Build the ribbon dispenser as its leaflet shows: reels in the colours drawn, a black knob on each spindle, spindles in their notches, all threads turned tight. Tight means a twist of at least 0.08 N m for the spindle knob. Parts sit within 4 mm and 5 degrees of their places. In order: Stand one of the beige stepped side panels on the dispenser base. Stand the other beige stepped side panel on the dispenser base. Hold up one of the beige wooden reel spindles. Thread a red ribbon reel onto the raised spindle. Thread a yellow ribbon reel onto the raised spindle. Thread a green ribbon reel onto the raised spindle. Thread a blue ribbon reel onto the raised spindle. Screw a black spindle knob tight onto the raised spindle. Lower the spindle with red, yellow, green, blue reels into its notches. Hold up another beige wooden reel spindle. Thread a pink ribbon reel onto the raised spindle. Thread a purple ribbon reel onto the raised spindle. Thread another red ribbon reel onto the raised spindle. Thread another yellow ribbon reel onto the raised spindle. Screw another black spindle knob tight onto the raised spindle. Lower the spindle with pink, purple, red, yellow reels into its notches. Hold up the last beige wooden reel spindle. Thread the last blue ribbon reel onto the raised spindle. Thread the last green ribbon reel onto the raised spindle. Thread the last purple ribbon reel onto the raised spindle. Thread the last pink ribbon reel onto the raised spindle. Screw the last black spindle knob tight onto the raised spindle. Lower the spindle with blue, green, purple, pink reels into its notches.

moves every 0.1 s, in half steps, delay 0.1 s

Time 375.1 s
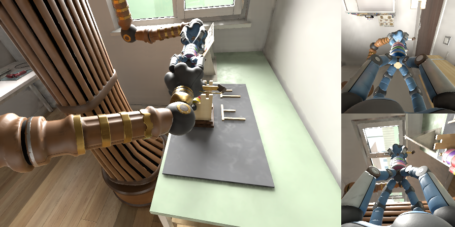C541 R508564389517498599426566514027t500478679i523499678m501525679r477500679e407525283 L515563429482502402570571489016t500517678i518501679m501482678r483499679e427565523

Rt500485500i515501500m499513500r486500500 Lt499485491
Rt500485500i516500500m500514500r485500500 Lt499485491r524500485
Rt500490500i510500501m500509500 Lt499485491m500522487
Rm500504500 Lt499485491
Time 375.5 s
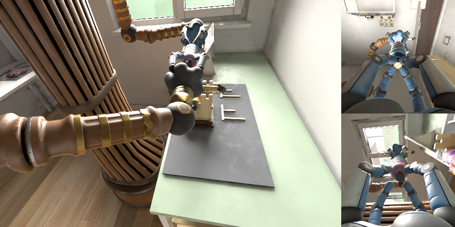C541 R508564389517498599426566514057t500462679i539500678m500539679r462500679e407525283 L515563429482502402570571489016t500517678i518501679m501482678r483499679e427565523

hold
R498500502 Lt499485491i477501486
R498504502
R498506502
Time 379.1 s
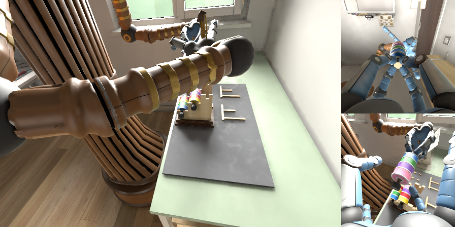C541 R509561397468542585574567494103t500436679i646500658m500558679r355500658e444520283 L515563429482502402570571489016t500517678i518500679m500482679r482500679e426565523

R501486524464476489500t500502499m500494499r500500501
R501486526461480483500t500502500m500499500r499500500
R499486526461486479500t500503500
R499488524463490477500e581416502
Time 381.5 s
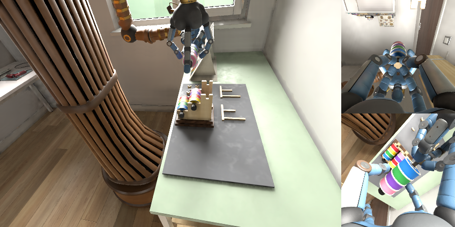C541 R512563409501600506599500483058t500462679i646500658m500540679r356500659e504473303 L515563429482502402570571489016t500517678i518500679m500482679r482500679e426566523

Rt500505498i499500501m500492497r500500499
Rt500509496i495500504m500487494r503500503
Rt500514495i491500507m500481493r507500506
Ri492500507r508500506
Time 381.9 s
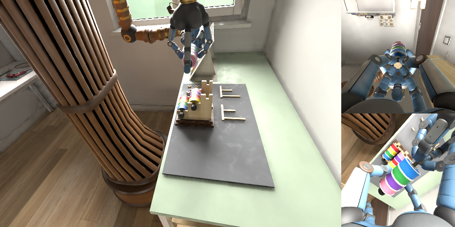C541 R512563409501600506599500483051t500465678i641500662m500536678r360500663e504473303 L515563429482502402570571489016t500517678i518500679m500482679r482500679e426566523

Ri492500506r509500506
Ri492500506r507500505
Ri492500506r508500505
Ri492500505r508500505
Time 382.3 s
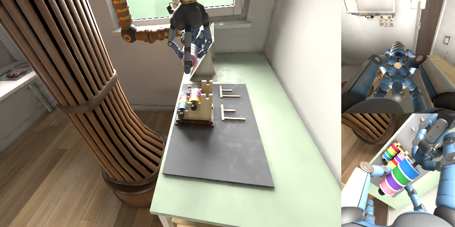C541 R512563409501600506599500483051t500465678i632500669m500536678r369500670e504473303 L515563429482502402570571489016t500517678i518500679m500482679r482500679e426566523

hold
Ri498500501r506500503 Lt499491495i486500493m500514492r515501492
Ri496500502r505500502 Lt500498499i497500499m500503499r503500499
Lt500501500i501500500m500499500r499500500
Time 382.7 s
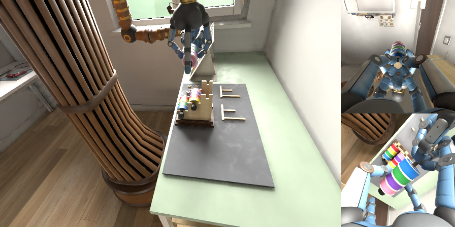C541 R512563409501600506599500483051t500465678i626500672m500536678r378500674e504473303 L515563429482502402570571489017t500518678i518500679m500481679r482500679e426566523

Ri495500502r505500502 Lt500501500i501500500m500499500r499500500
Ri496500502r505500502 Lt500502499i502500499m500499499r499500499
Ri496500502 Lt500502499i502500499m500498499r498500499
Ri495500502 Lt500508500i508500499m500493499r492500499
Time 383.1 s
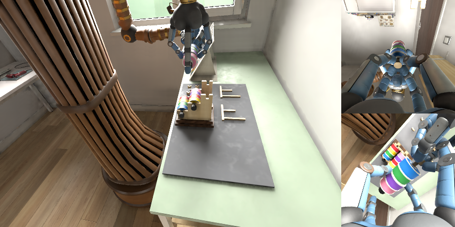C541 R512563409501600506599500483051t500465678i620500675m500536678r384500676e504473303 L515563429482502402570571489021t500520678i521500679m500479679r480500679e426566523

Lt500513501i513500500m500488500r487500500
Lt500517501i517500500m500484500r483500500
Lt500518501i518500501m500482501r482500501
Lt500518500i518500500m500481500r481500500
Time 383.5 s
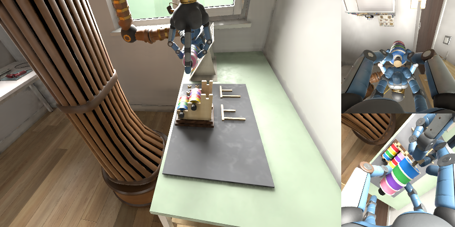C541 R512563409501600506599500483051t500465678i616500677m500536678r384500677e504473303 L515563429482502402570571489055t500538679i537500678m500464678r464500679e426566523

Lt500512500
Lt500506500i508500500m500492500
Lr497500500
L499500508
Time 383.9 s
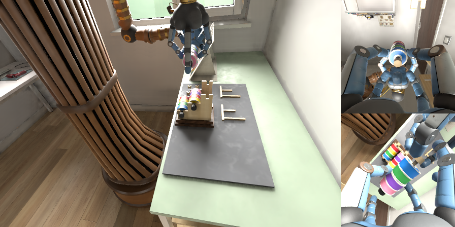C541 R512563409501600506599500483051t500465678i616500677m500536678r384500677e504473303 L515563429482502402570571489080t500550679i549500678m500451679r450500679e426566523

L502500530
L507498554e503496506
L511498569e505496507
R506506499498500500500 L510500575e504498503
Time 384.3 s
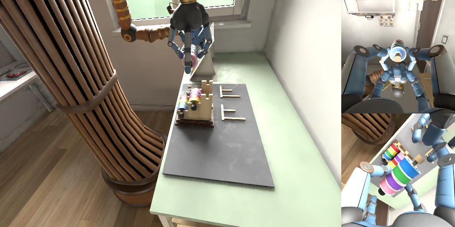C541 R512563409501600506599500483051t500465678i616500677m500536678r384500677e504473303 L517563439482502402570571489080t500550679i550500679m500450679r450500679e426565525

R529526492496500501500 L504500578e503500504
R550544483494502501500 L489502568502500516500e490494519
R560556478492502501500 L459506544509498555500e466480549
R556564481492502501500 L434510521513500587500e446468568
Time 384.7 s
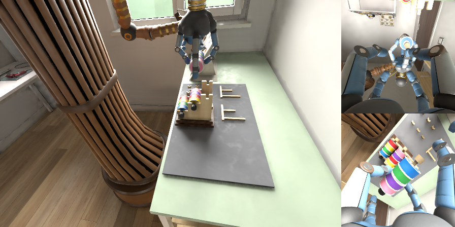C541 R522572406500600501598500482051t500465678i616500677m500536678r384500677e505476305 L514564453483502401555583492080t500550679i550500679m500450679r450500679e422562531

R539566487 L420510506515500599500e443462570
R523564491498502498500 L417510501517500601500e442458566
R511554494 L417510497517500601500e448454563
R504540497 L419512496517500601500e454452563
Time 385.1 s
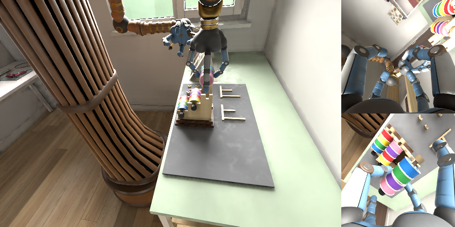C541 R528586403499600499598501481051t500465678i616500677m500536678r384500677e506483308 L497566454483501402482598505080t500550679i550500679m500450679r450500679e408552547

R500518498 L421512496517500601500e457448560
L421512496517500599500e463446557
L419510496517500599500e469444556
L421512496517500601500e477444555
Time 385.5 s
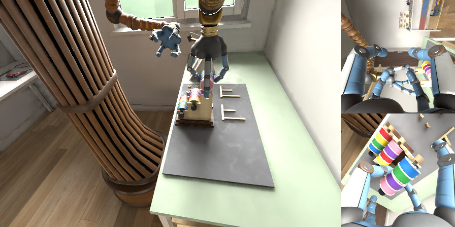C541 R528589403500600499598500481051t500465678i616500677m500536678r384500677e506484308 L480569453482501402419556515080t500550679i550500679m500450679r450500679e399540560

L431508497517500601500e491446554
L449506499517500599500e509454553
L476504499517500599500e533462552
L492502499517502599500e551468550
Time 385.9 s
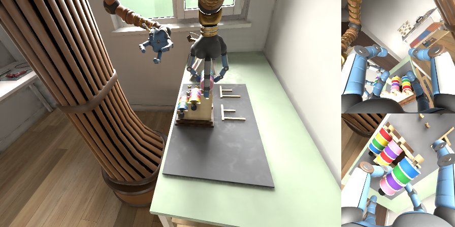C541 R528589403500600499598500481051t500465678i616500677m500536678r384500677e506484308 L469571453482501402403481517080t500550679i550500679m500450679r450500679e400529572

L498500498517502599500e559468547
L498500498515500583500
L496498499508500543500
R496498499 L496498499502498512500
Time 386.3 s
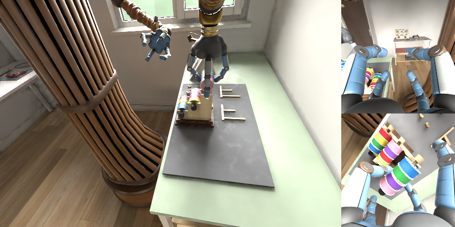C541 R529589403500600499598500481051t500465678i616500677m500536678r384500677e506484308 L469571453481500402430429513080t500550679i550500679m500450679r450500679e409523580

hold
L498498498500500498500
hold
hold
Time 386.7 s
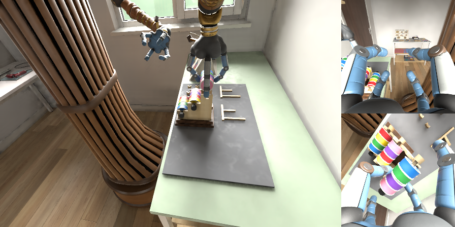C541 R528589403500600499598500481051t500465678i616500677m500536678r384500677e506484308 L469571453482500402431429513080t500550679i550500679m500450679r450500679e409523580

R500498498 L499500496
hold
hold
R497504494504500499500
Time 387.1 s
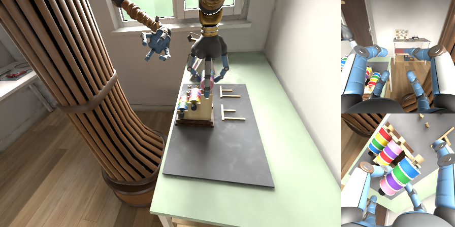C541 R529589403500600499598500481051t500465678i616500677m500536678r384500677e506484308 L469571453482500402430429513080t500550679i550500679m500450679r450500679e409524579

R497512494508502499500
R497516496
R500516498504500497500
R500516498
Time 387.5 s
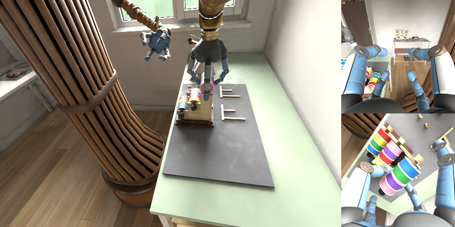C541 R529593403501600503598500480051t500465678i616500677m500536678r384500677e503487306 L469571453482500402430429513080t500550679i550500679m500450679r450500679e409524579

R500518498500500500500
R502518498e503506508
R502520498e503506506
R500520498e501510506
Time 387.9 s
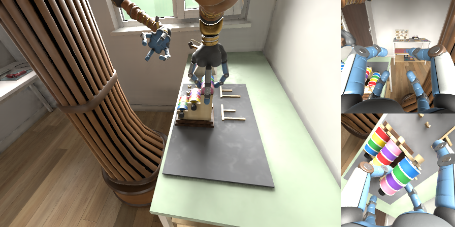C541 R529597403500600503598500481051t500465678i616500677m500536678r384500677e503489307 L469571453482500402430429513080t500550679i550500679m500450679r450500679e409524579

R498520498
R498518498
R498516500
R498512500
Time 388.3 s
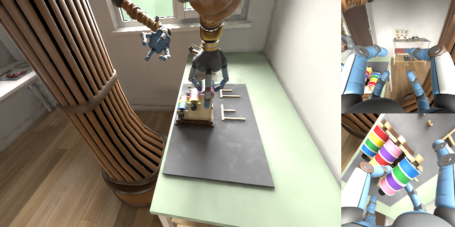C541 R530602403500600503598500481051t500465678i616500677m500536678r384500677e502492308 L469571453482500402430429513080t500550679i550500679m500450679r450500679e409524579

R498510498
hold
hold
hold
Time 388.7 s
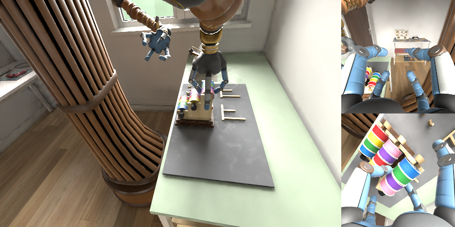C541 R530603403500600503598500481051t500465678i616500677m500536678r384500677e502493308 L469571453482500402430429513080t500550679i550500679m500450679r450500679e409524579

Rt500505498m500491497
Rt500501500m500499500
Rt500499500m500501500
Rt500499500m500502500
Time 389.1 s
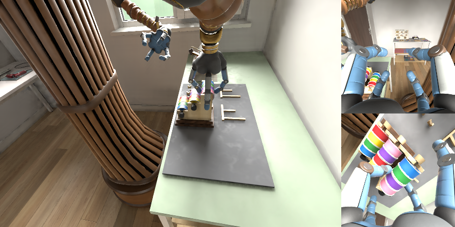C541 R530603403500600503598500480054t500464679i616500677m500537679r384500677e502493308 L469571453482500402430429513080t500550679i550500679m500450679r450500679e409524579

Rt500498499m500502499
Rt500497499m500502499
Rt500491500i512500494m500508500r488500494
Rt500489501i517500491m500511501r483500491
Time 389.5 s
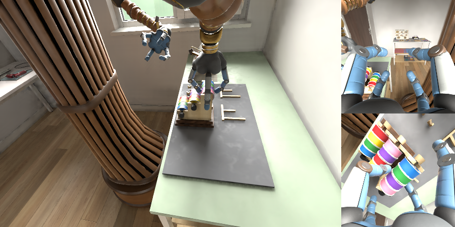C541 R530603403500600503598500480061t500460678i618500676m500541678r382500676e502493308 L469571453482500402430429513080t500550679i550500679m500450679r450500679e409524579

Rt500491501i517500490r483500490
Ri516500489m500505500r484500489
Ri514500490r487500490
Ri510500492r490500492
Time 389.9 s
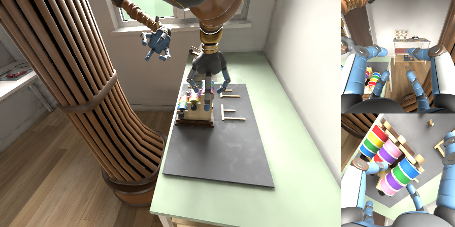C541 R530603403500600503598500480079t500451679i640500663m500549679r361500663e502493308 L469571453482500402430429513080t500550679i550500679m500450679r450500679e409524579

R498488498i506500495r493500495
R498466498
R497444496e505466489
R493430495e506454487
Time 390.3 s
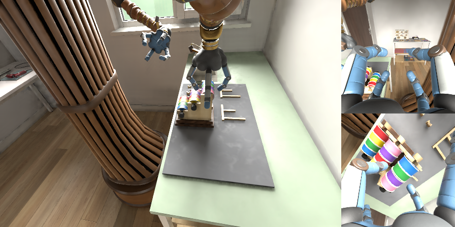C541 R529596403501600503598500480079t500451679i646500658m500549679r354500657e502489307 L469571453482500402430429513080t500550679i550500679m500450679r450500679e409524579

R485428480e494450471
R470434454
R454446429
R442460411e436458424
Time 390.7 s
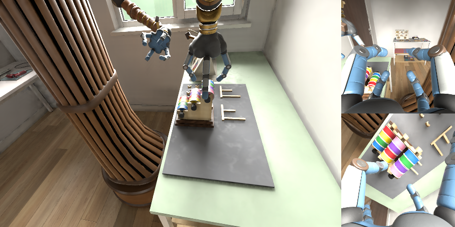C541 R524582394501600503598499480079t500451679i646500658m500550679r354500658e497479296 L469571453482500402430429513080t500550679i550500679m500450679r450500679e409524579

R437470403e423458419
R437474403e415458422
R437474403e410454429
R437474405e405448434
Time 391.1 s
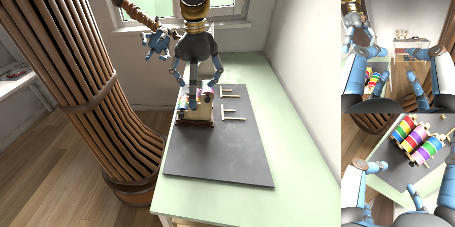C541 R510576373501600503598499481079t500451679i646500658m500550679r354500658e477469278 L469571453482500402430429513080t500550679i550500679m500450679r450500679e409524579

R442476411
R450478424
R463484448
R483494478
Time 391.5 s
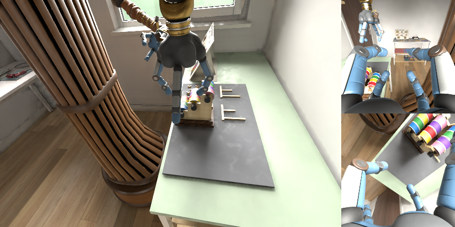C541 R500571356501600503598499481079t500451679i646500658m500550679r354500658e458460268 L469571453482500402430429513080t500550679i550500679m500450679r450500679e409524579

R498498496
hold
hold
hold
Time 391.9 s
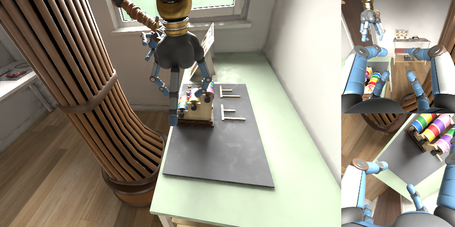C541 R500571356500600503598500481079t500451679i646500658m500550679r354500658e457459268 L470571453482500402430429513080t500550679i550500679m500450679r450500679e409524579

hold
R494500501
hold
hold
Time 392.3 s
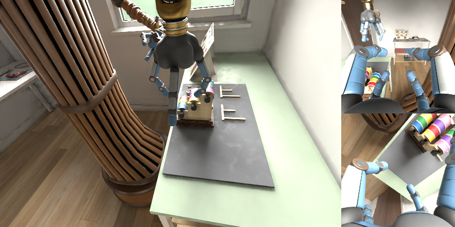C541 R499571356501600503598500481079t500451679i646500658m500550679r354500658e457459268 L469571453482500402430429513080t500550679i550500679m500450679r450500679e409524579

hold
hold
hold
hold
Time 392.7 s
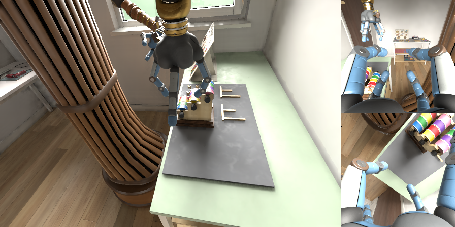C541 R499571356500600503598500480079t500451679i646500658m500550679r354500658e457459268 L469571453482500402430429513080t500550679i550500679m500450679r450500679e409524579

hold
hold
hold
hold
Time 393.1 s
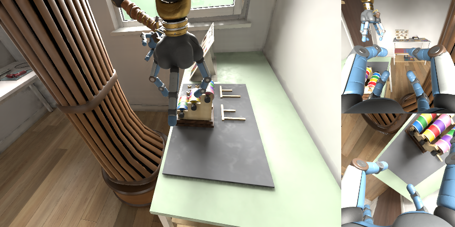C541 R499571356500600503598500480079t500451679i646500658m500550679r354500658e457459268 L469571453482500402430429513080t500550679i550500679m500450679r450500679e409524579

done
